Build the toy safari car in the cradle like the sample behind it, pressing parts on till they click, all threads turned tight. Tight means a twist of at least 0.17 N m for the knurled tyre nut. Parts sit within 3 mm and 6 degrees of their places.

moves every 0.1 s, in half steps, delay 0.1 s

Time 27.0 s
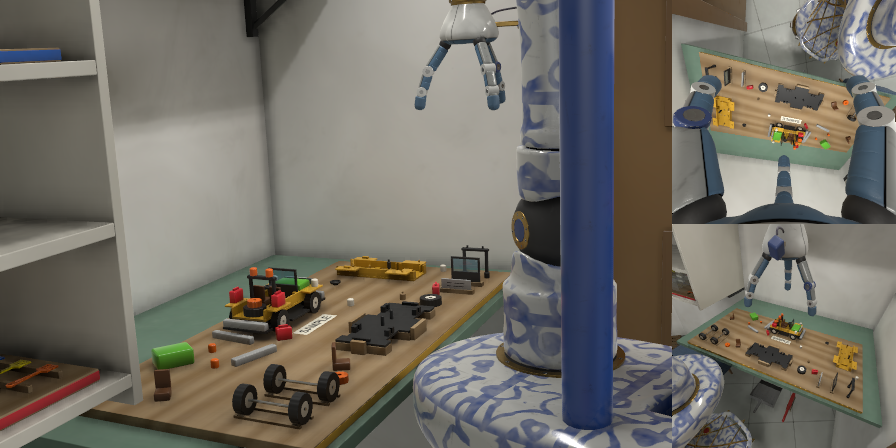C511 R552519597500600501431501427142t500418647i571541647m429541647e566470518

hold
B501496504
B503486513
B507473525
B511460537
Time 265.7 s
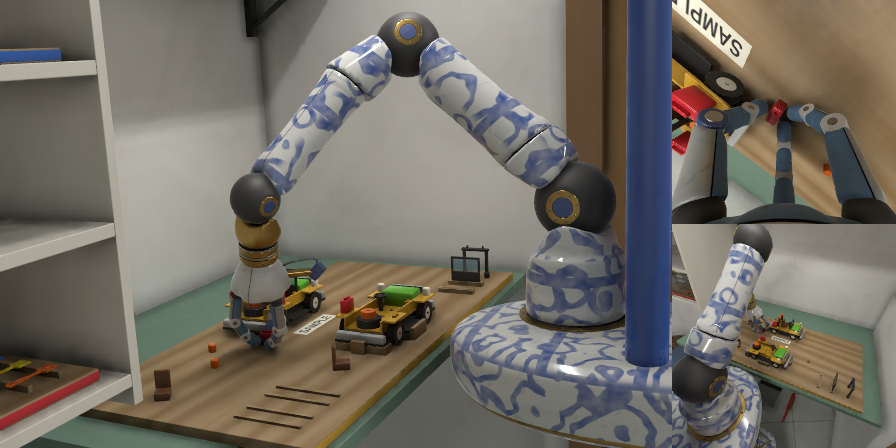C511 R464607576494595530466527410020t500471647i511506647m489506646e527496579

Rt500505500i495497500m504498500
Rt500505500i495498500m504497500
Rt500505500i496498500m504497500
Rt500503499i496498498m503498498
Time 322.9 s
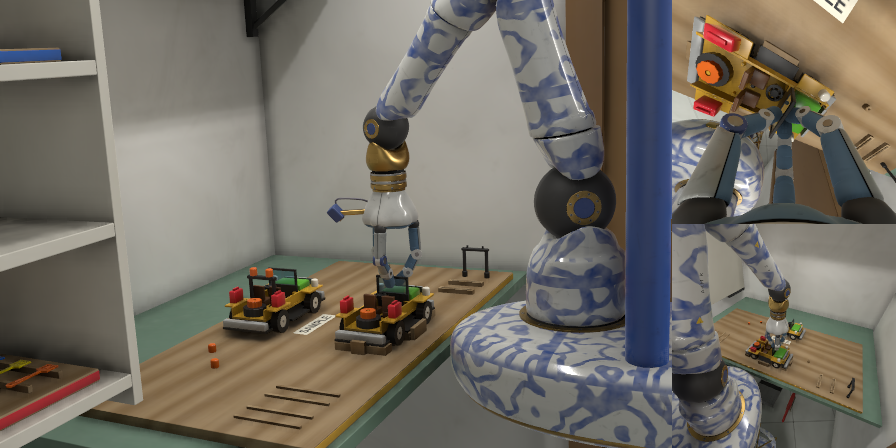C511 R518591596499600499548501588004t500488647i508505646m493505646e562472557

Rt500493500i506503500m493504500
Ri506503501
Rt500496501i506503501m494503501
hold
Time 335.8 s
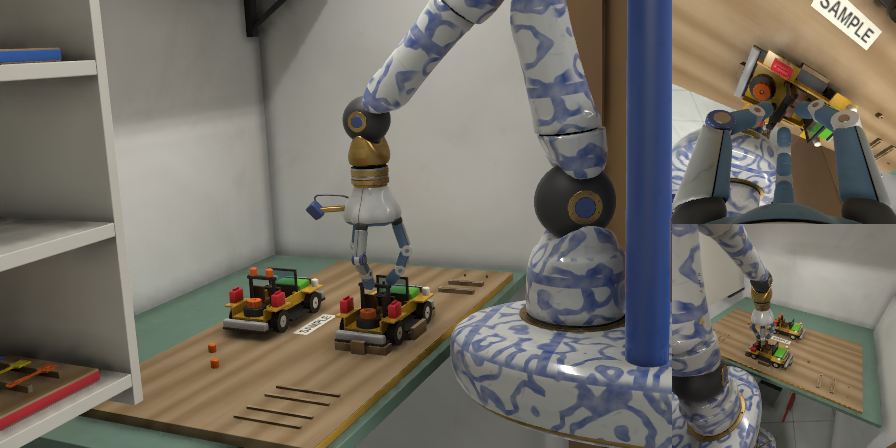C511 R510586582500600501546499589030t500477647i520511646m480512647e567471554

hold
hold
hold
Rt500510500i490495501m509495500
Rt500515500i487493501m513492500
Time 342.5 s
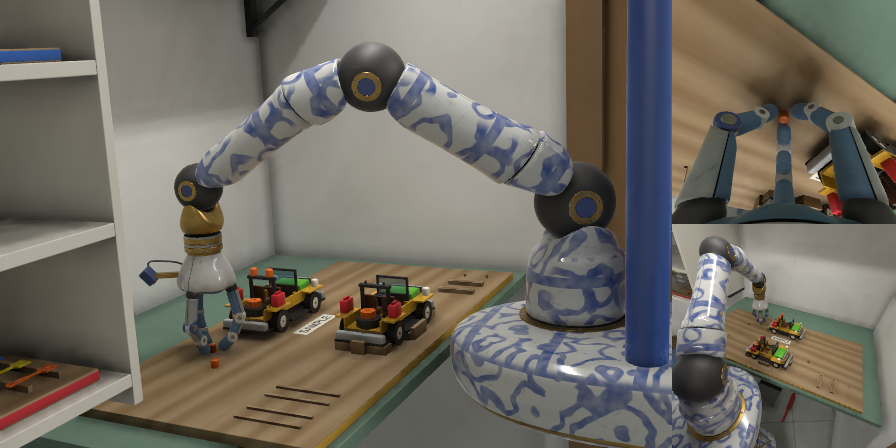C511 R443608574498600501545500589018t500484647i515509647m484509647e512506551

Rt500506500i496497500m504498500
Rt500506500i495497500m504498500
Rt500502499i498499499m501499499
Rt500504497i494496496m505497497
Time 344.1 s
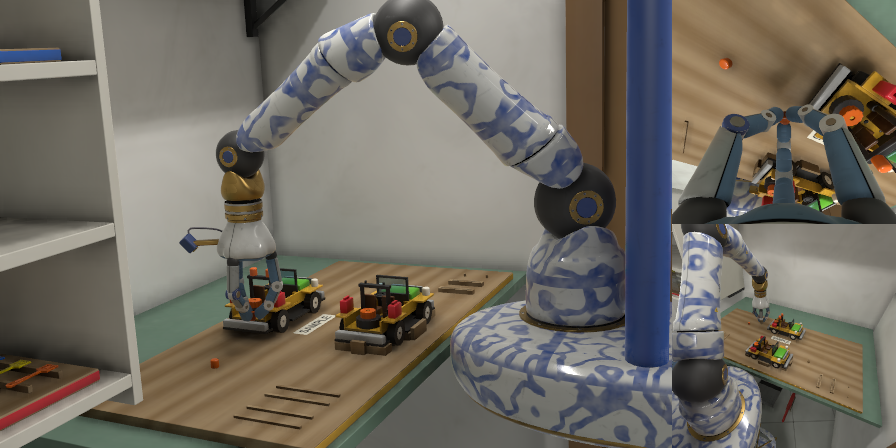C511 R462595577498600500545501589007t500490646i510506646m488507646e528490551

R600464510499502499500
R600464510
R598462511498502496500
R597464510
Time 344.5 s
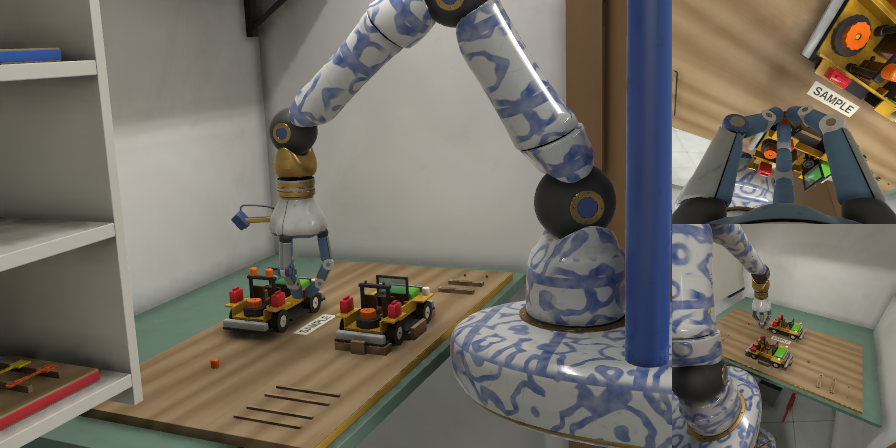C511 R483588579497600500546501589007t500490646i510506646m488507646e545478552

R591466510
R581470509
R560484509
R536502506
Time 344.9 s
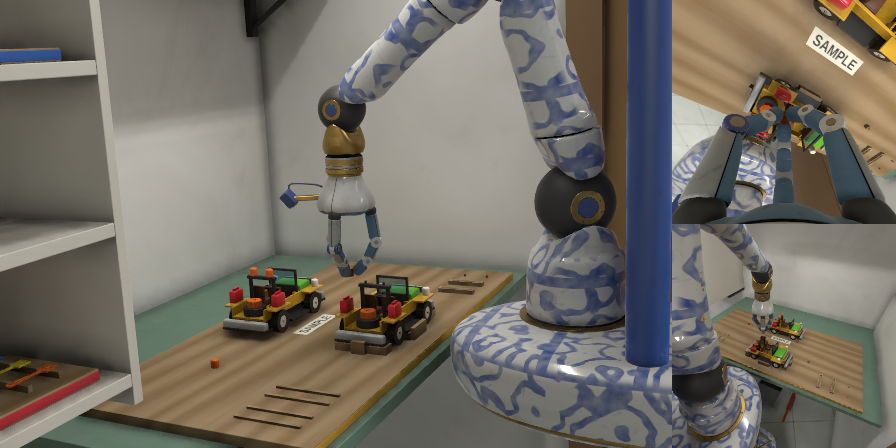C511 R502581581498600500546501589007t500490646i510506646m488507646e564472554

R517510502
hold
hold
hold
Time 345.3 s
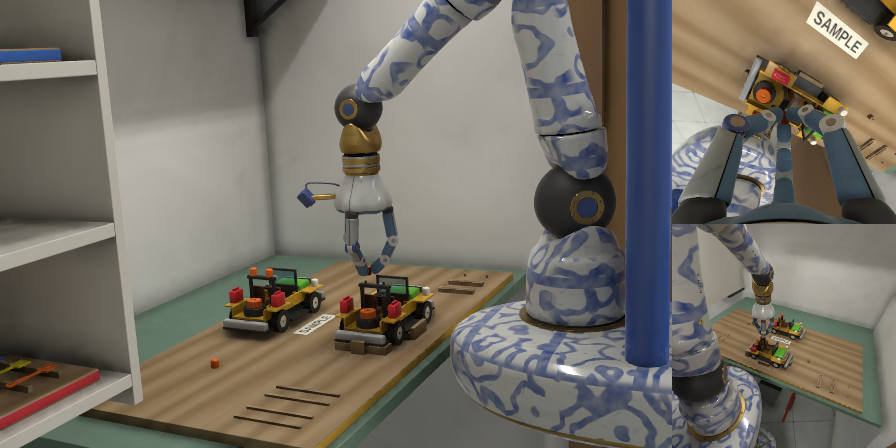C511 R507581582499600500547501589007t500490646i510506646m488507646e567471554

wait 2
R496506499
R493512496
R493514496500500503500
R499512499
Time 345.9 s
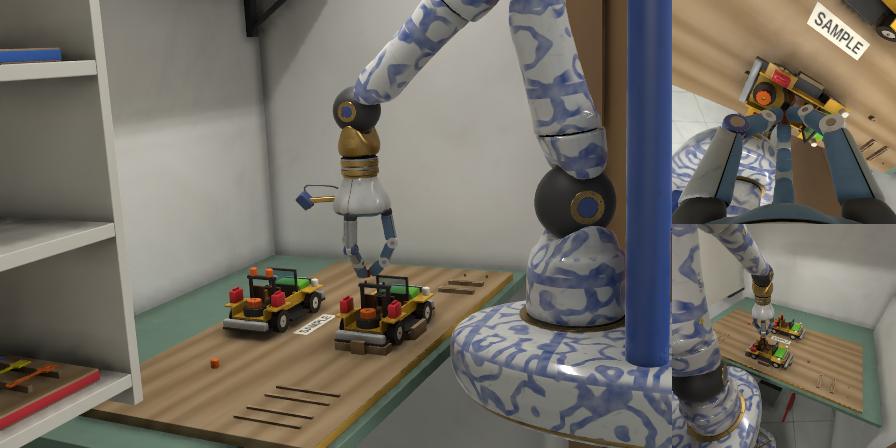C511 R506583582499600500547501588007t500490646i510506646m488507646e565471554

R501508501
R500504500
Ri489496494
hold
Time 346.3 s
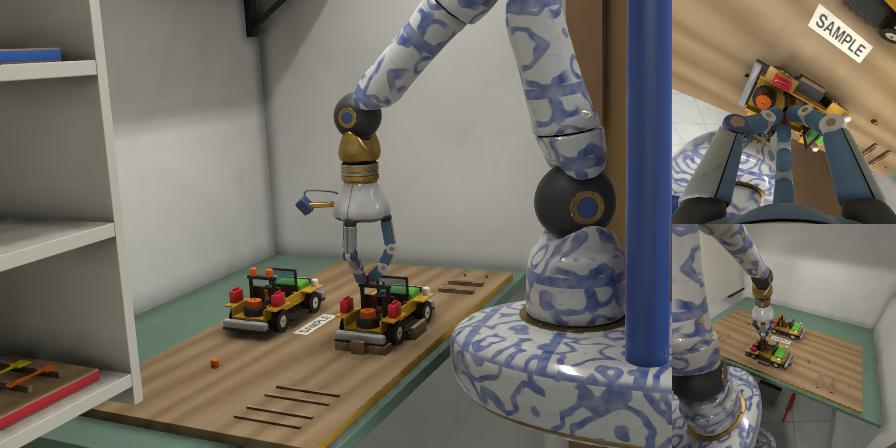C511 R506585582498600500547501588007t500490646i510506646m488507646e564472554

hold
Rt500515491i481490487m520488487
Rt500525483i470483475m531482474
R500504500t500529480i466481469m535480468
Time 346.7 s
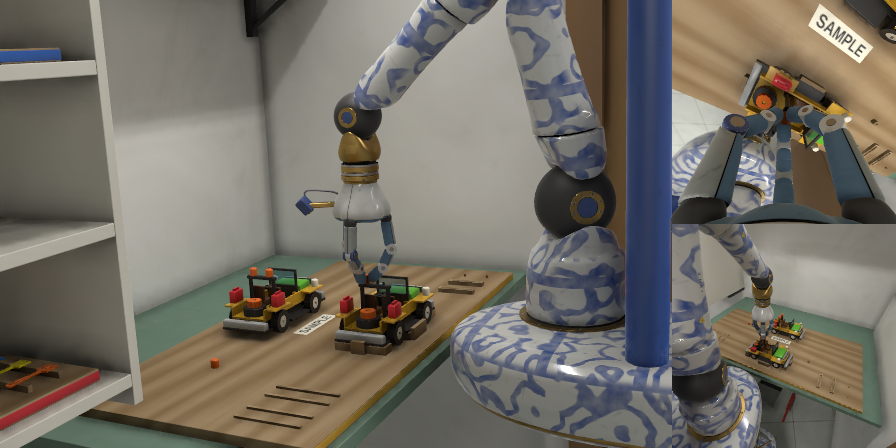C511 R506584581498600500547501588007t500491646i509506646m488507646e565472554

R500510500t500528480
R500516500m536480468
R501522501m535481469
R501524501i467481470
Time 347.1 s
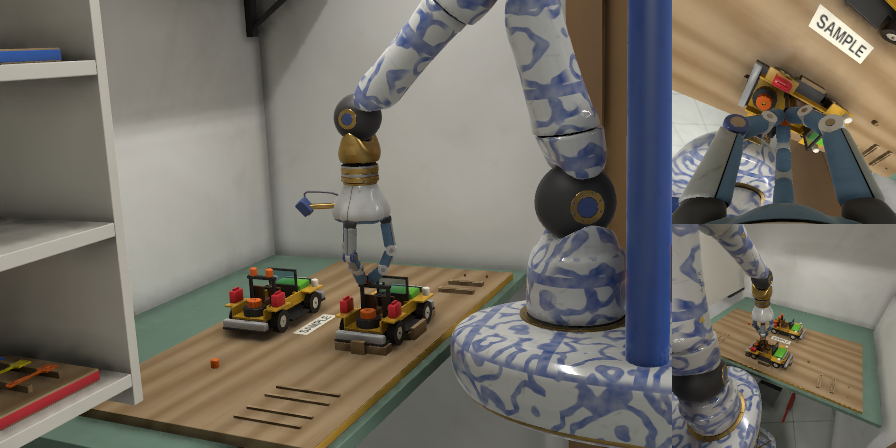C511 R506585581498600500547501588005t500492645i508505645m488506646e564472554

R501528501
hold
hold
R501518501
R501510501
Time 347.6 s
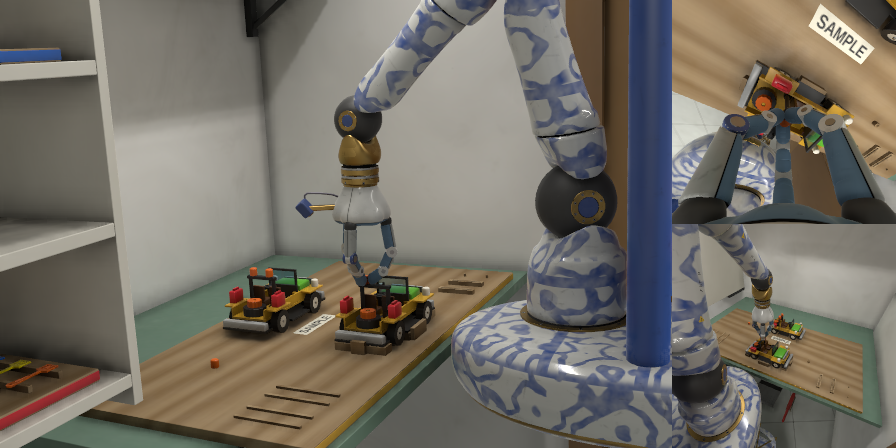C511 R505586581498600500547501588005t500492645i508505644m488505644e563472554

R501500501
R501494501
R501494501
hold
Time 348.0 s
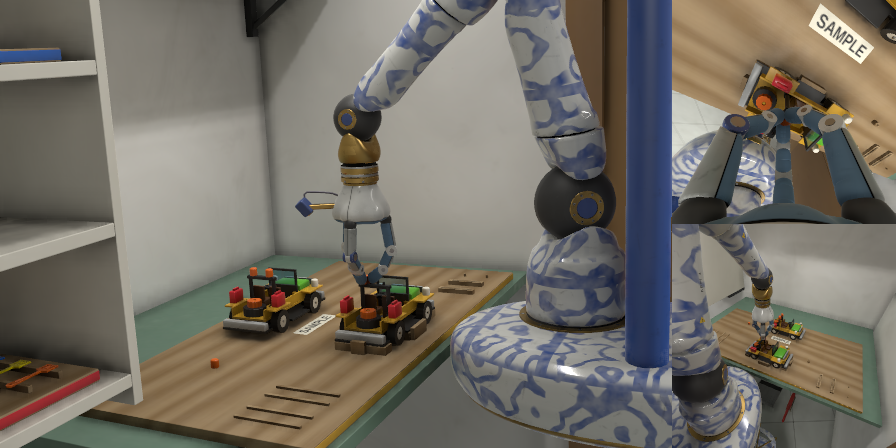C511 R506585581498600500547501588005t500492645i508505645m488506645e564472554

hold
hold
hold
R500502500t500515491i481489487m520489487
R500504500t500499500i499500500m501500500
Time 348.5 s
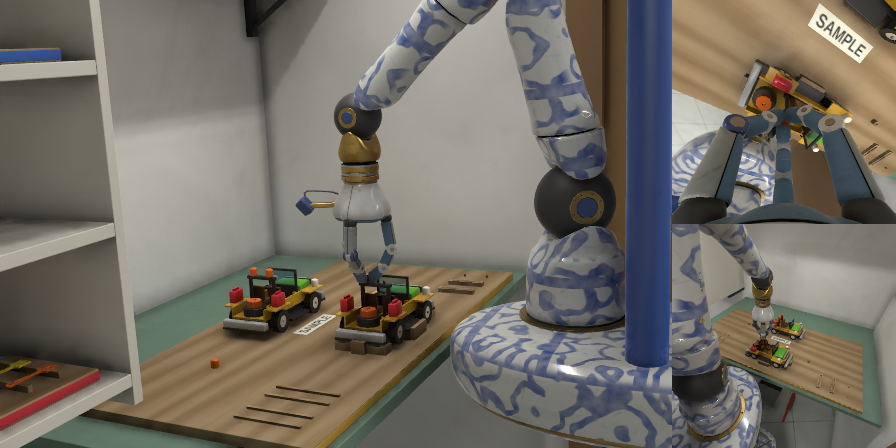C511 R506585582498600500547501588005t500492645i508505645m488506645e564472554

R500504500i501500500m499500500
Rt500499500i501501500m499501500
Rt500499499i501501499m499501499
Rt500498499i502501499m498501499
Rt500493500i505503500m496503500
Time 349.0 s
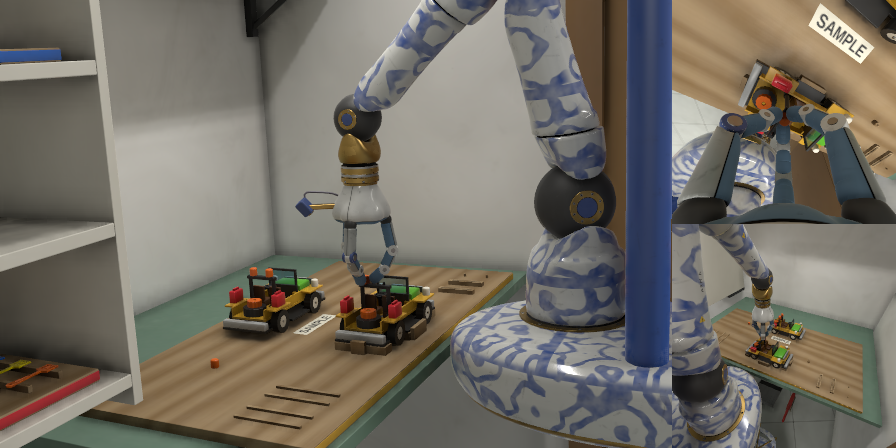C511 R506585582498600500547501588011t500489646i511506645m486507645e564472554

Rt500491501i505504501m495504501
Rt500494501i504503501m497503501
Rm498502502
Ri501500501
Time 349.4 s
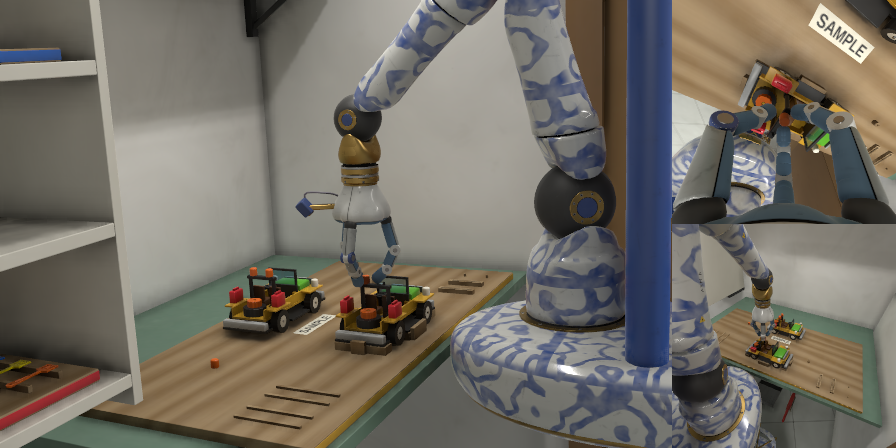C511 R506585582498600500547501588022t500481646i516509646m483509646e564472554

Rm498502502
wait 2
R500488500m497503502
R496474499
R478466491500498500500m500501500
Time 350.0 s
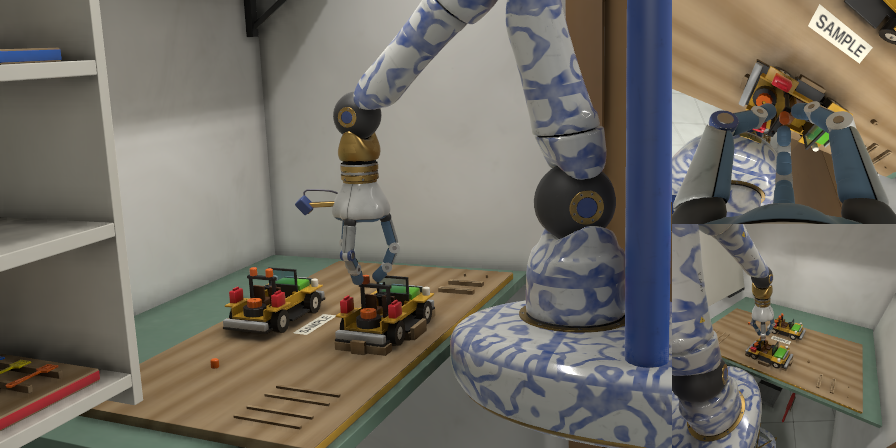C511 R505583581498600500547501588024t500481646i516509647m481511647e565472554

R457470482500496500500m503498499
R430498473500494500500
R412526466499492499500
R403542460500490497500
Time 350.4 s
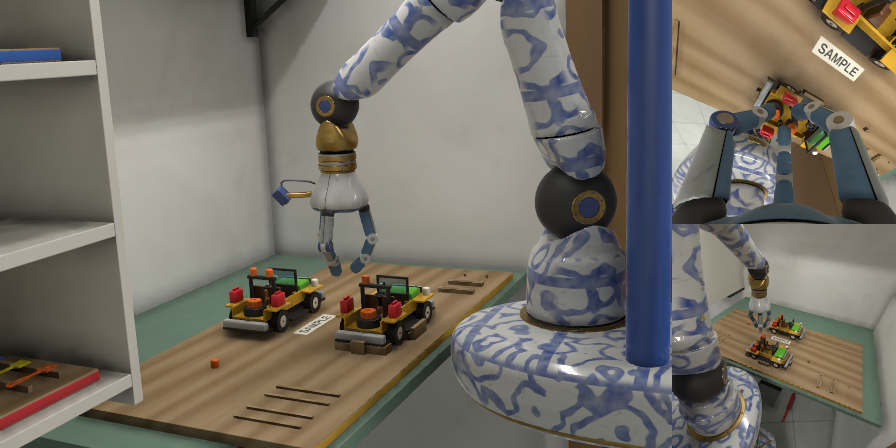C511 R495580577498600500544501590023t500481646i516509647m483510647e561472553

R401544460500490500500
R401546460500492503500
R401546460500492503500
R402546459500490500500
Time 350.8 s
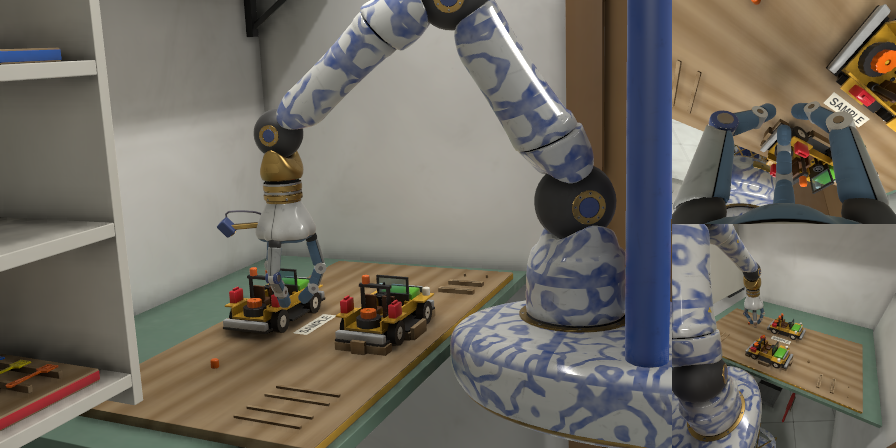C511 R474590568500600500538501593022t500481646i516509647m483510647e541480549

R402544459500490500500
R406542463500492503500
R418538468500492503500
R441528476500494503500
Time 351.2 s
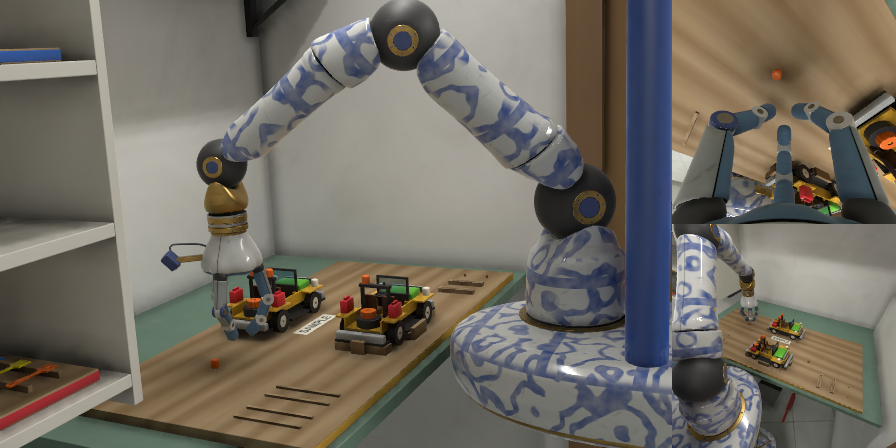C511 R455599560501600500532500595022t500481646i516509647m483510647e524493546

R463516485500496503500
R481506494
hold
hold
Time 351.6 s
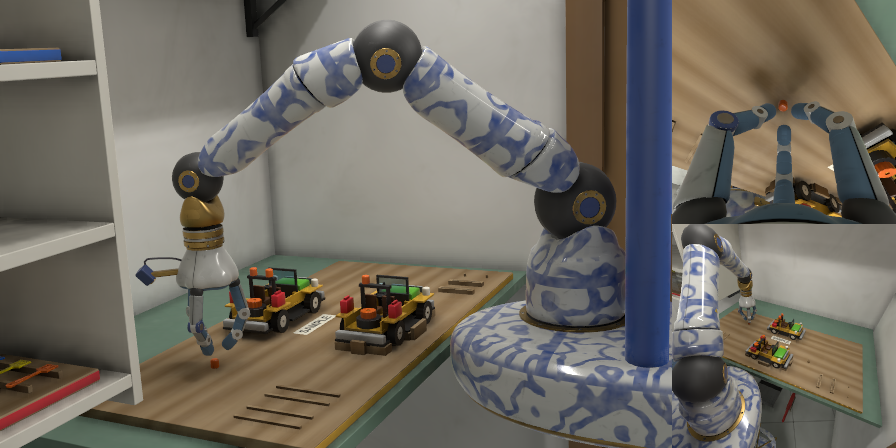C511 R447602557500600500529500596022t500481646i516509647m483510647e518500545

hold
hold
R499512499t500499500i501501500m499500500
R497524497499498501500
R497530497
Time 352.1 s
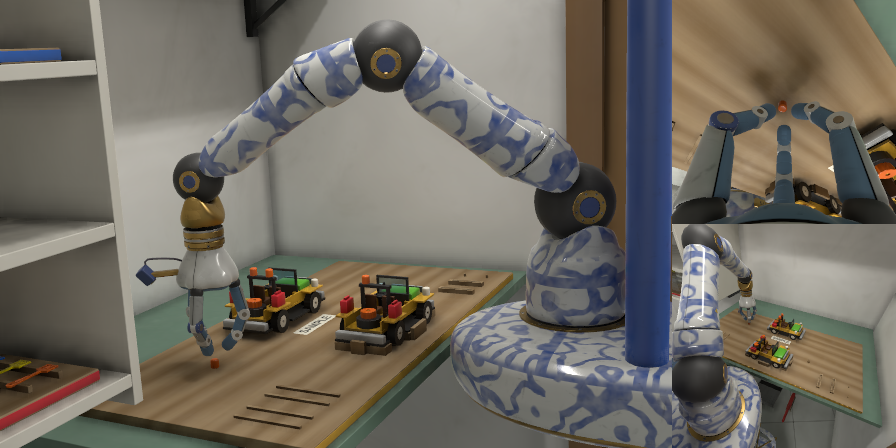C511 R447603557499600500529500596023t500481646i516509647m483510647e518500545

R500526500
R500516500
hold
hold
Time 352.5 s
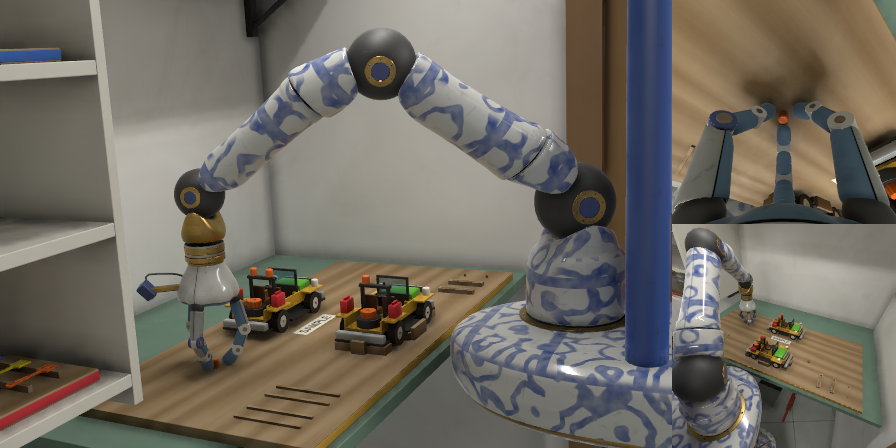C511 R447608557499600499529501596024t500480646i517510647m482510647e516502545

Rt500502500i497498500m503499500
Rt500504500i495497500m505498500
Rt500504500m505497500
Rt500504501i495497500m505497500
Rt500504501i495497500m505497500
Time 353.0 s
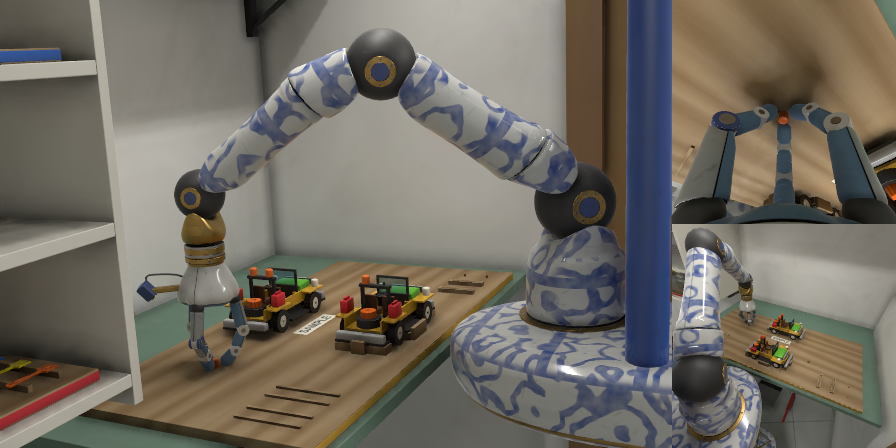C511 R447608557499600499528501596017t500483646i514508647m486508647e516502545

Rt500505500i495497500m505497500
Rt500506500i495497500m505497500
Rt500503499i496498498m504498498
Rt500506497i492496495m508495495
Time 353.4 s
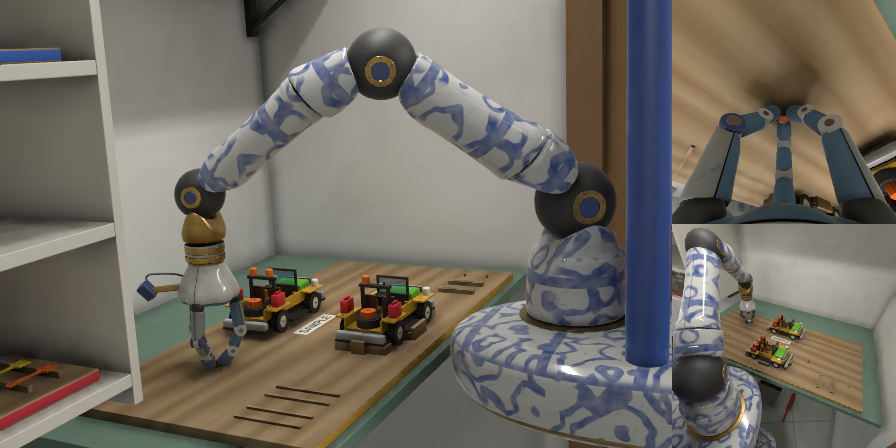C511 R447608557499600499528501596010t500487648i510506648m489507648e516502545

Rt500509495i488493492m512493492
R500498500t500509494m512493492
R500486500t500509495
R504474501
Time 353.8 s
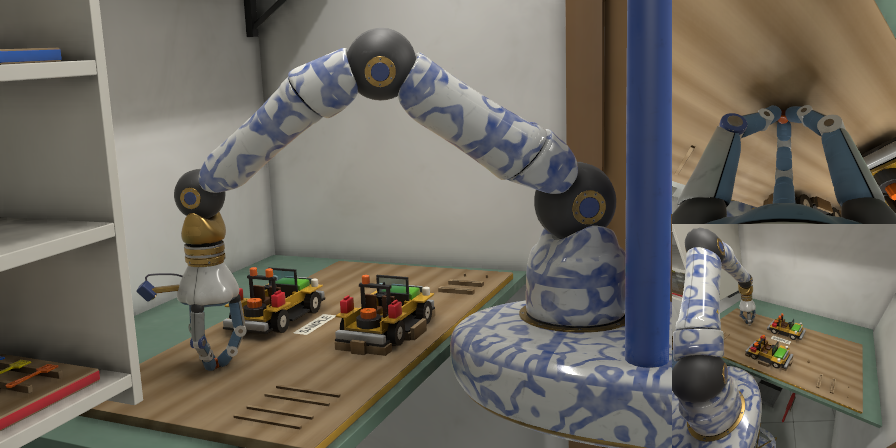C511 R447608557499600499528501596007t500487647i509506647m490506647e516502545

R521464506
R543460512
R569460523500502500500
R588460529
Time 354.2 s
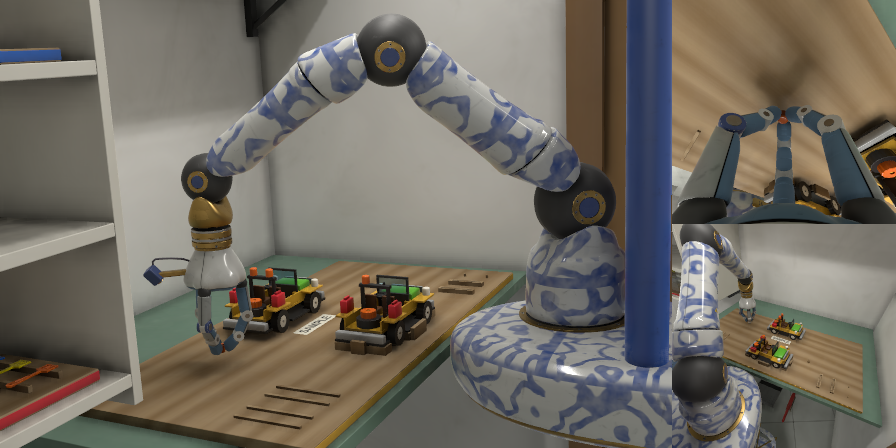C511 R451601558499600499528501596007t500487646i509505647m490506646e521496545

R599460531
R602460531
R602460531500502497500
R602460534
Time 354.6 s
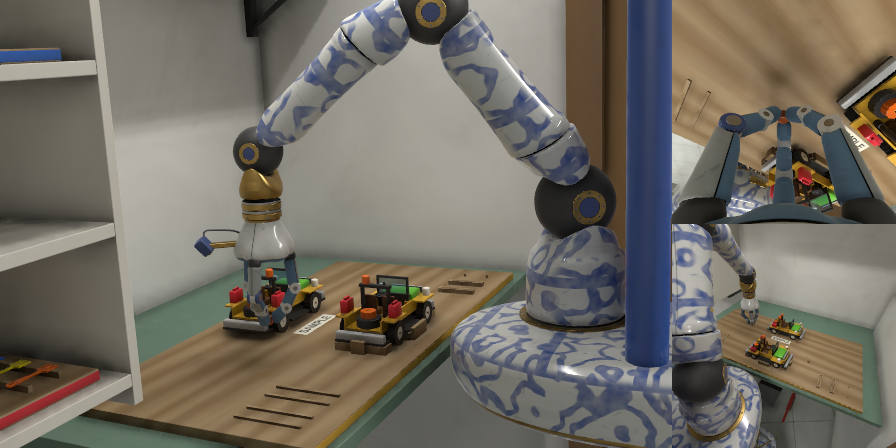C511 R471593564498600499529501596007t500487646i509505647m490506646e536483548

R602460534
R603458532
R603458532
R600462533500502497500
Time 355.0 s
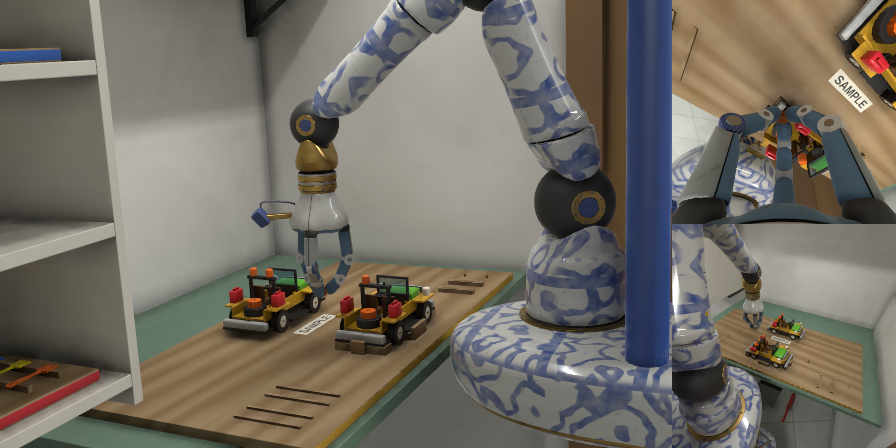C511 R492584571498600499530501595007t500487646i509505647m490506646e556474551

R592472530
R579484526
R550504516501500496500
R520518508
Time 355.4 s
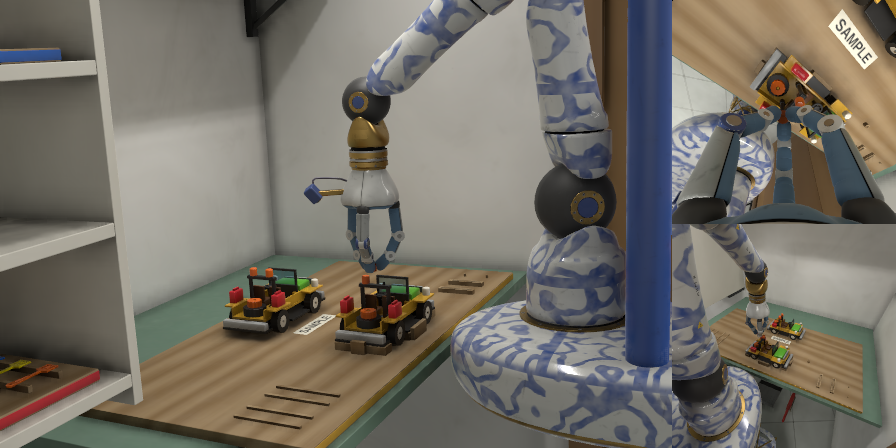C511 R511579578498600499530501595007t500487646i509505647m490506646e575470554

R501518501
R500508500
hold
hold
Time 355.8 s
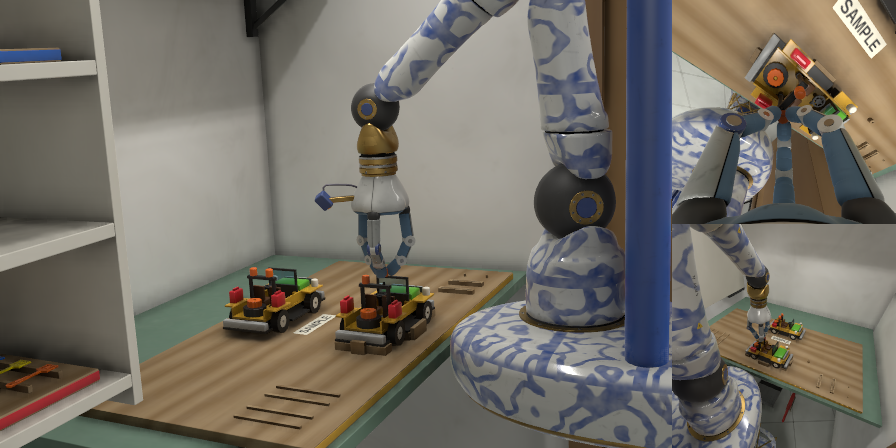C511 R514581579500600500531500595007t500487646i509505647m490506646e574470554

hold
R499506499i489492493m511494494
R499514499501500501500
R497516500
R499514501
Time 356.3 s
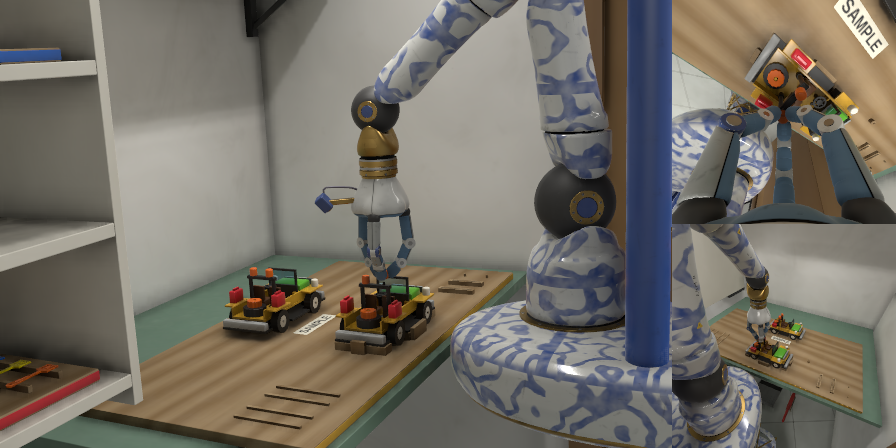C511 R514583578499600500531500595007t500487647i509505647m490506646e573470554

R500508500
hold
R500500500
hold
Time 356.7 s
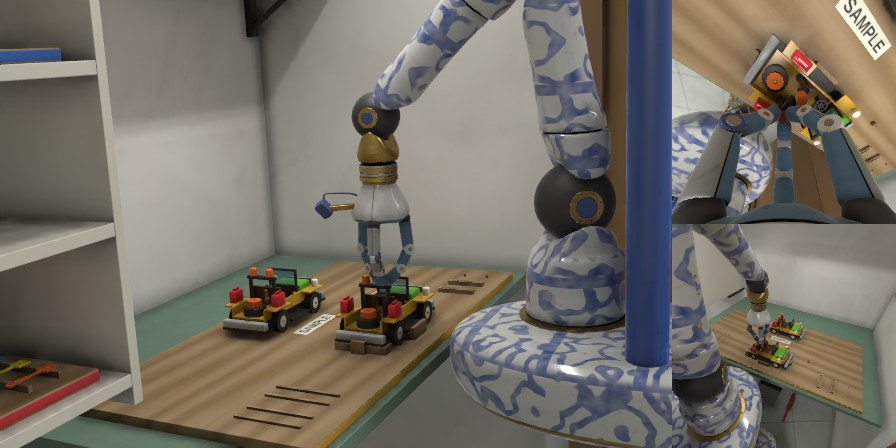C511 R513585578499600500531500595007t500487647i509505647m490506646e572470554

hold
Rt500516491i480488485m519488487
R500502500t500525484i469482473m530482475
R500506500t500529480i465480466m534480468
R500510500t500529480i466480467
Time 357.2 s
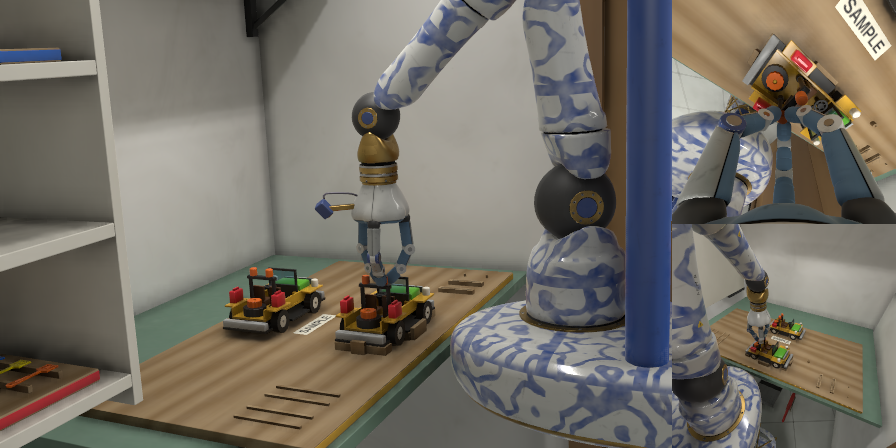C511 R513585578499600500531500595006t500488646i508505646m490506646e572470554

R500516500m534479468
R500522500i467481468
R500526500t500529480m534480468
R500530500500500500500
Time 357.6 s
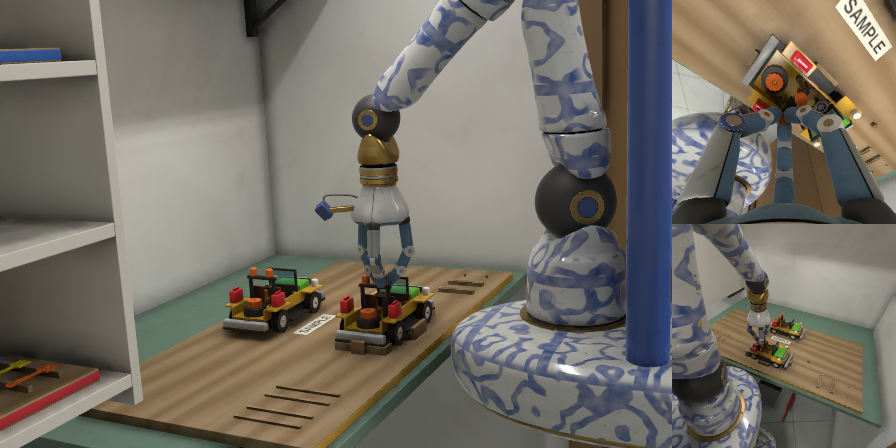C511 R513585578499600500530500595005t500488646i508504645m491506645e571470554

hold
R501530499
hold
hold
R501520499
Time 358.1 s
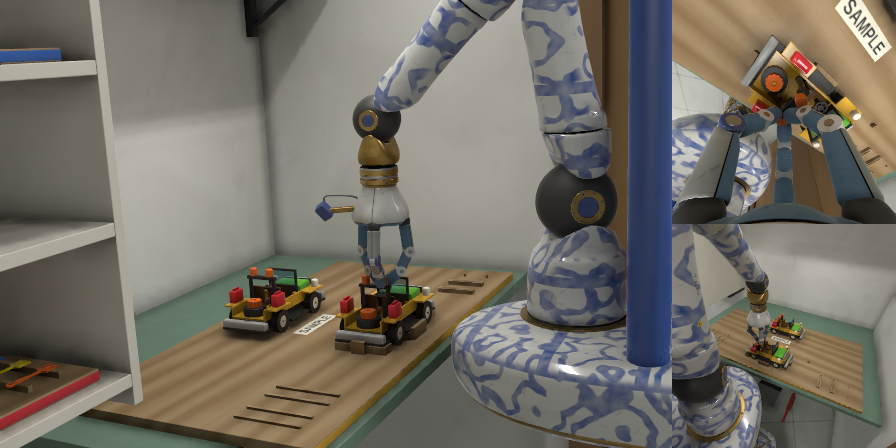C511 R513586578498600501530500595005t500488646i507504644m491506644e571470554

R503510500
R503500500
R503492500
hold
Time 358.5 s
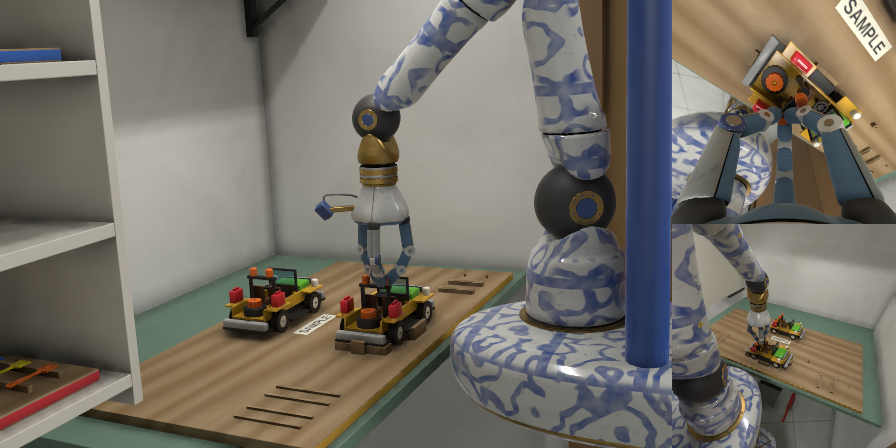C511 R513585578499600500530500595005t500489646i507504645m491506645e572471554

R500494500t500526483i470482473m532480473
Rt500528480i467481468m534479468
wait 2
Rt500528481
R500500500t500515492i481489487m520488487
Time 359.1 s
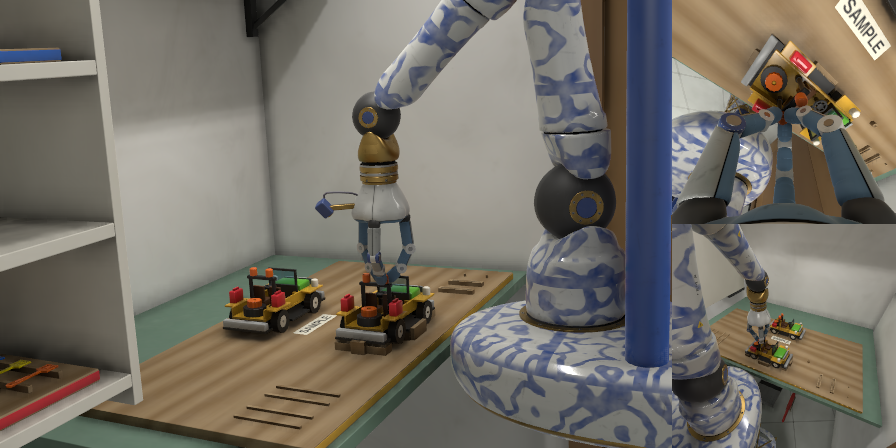C511 R513585578499600500530500595005t500489645i507504645m491507646e572470554

R500504500t500499500i499500500m501500500
R500504500i501500500m499500500
R500502500t500499499i501500499m499501499
Rt500499499i501501499m499501499
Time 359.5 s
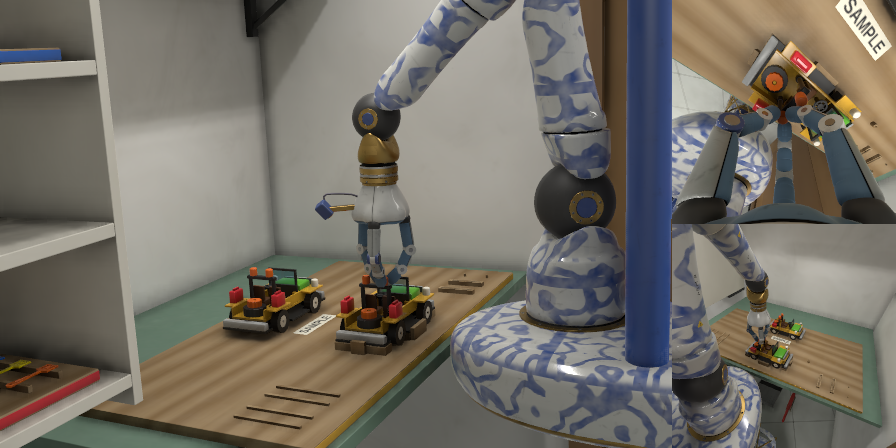C511 R513585578499600500530500595010t500486646i510506646m489507646e572470554

Rt500498499i501501499m499501499
Rt500498500i502501500m498501500
Ri501501500
Ri503502500
Rt500499501i503502501m499500501
Ri503502501m498500501
Rt500499501i503501501
hold
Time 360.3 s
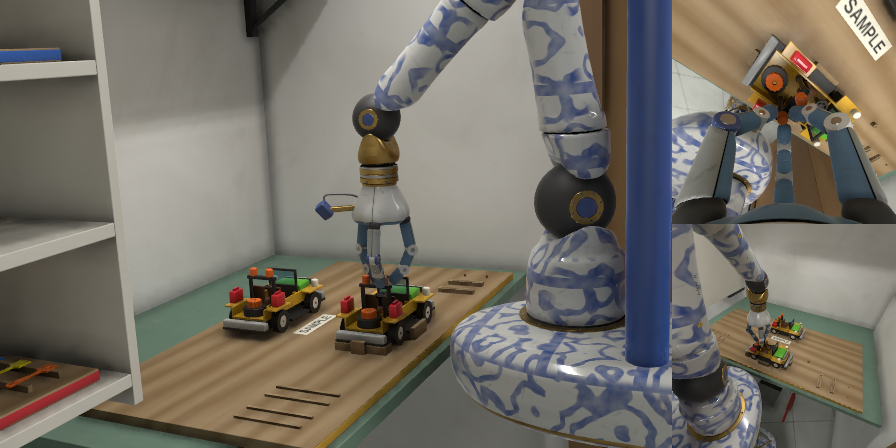C511 R513585578499600500530500595017t500483647i513508646m485508647e572470554

Ri503501501
hold
Ri503501501
hold
Ri503501501
R499494501
R499486501i504501501
R500468500
R501446499i500499500
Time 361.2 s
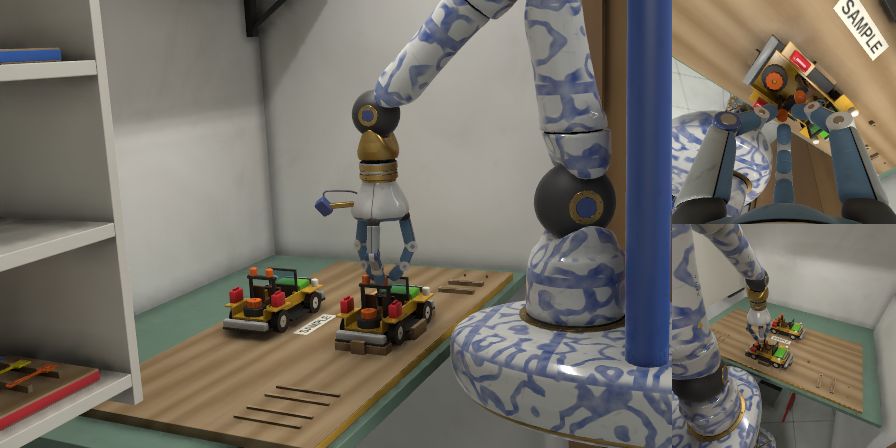C511 R513583578499600501530500595020t500483647i517509647m485509647e573470554

R507428495i498499500
R519420491
R529422486i499500500
R536432481e578508509
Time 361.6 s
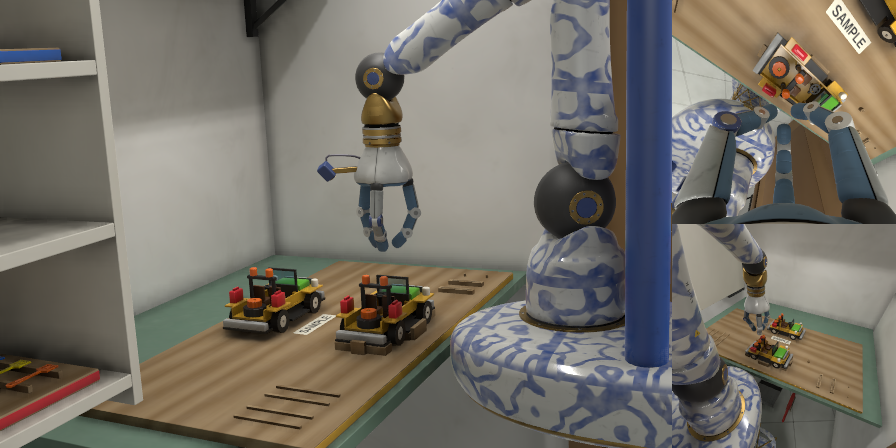C511 R516568577498600501531500595019t500483647i516509647m485509647e585470555

R532448483
R523466486
R512482492
R506494497
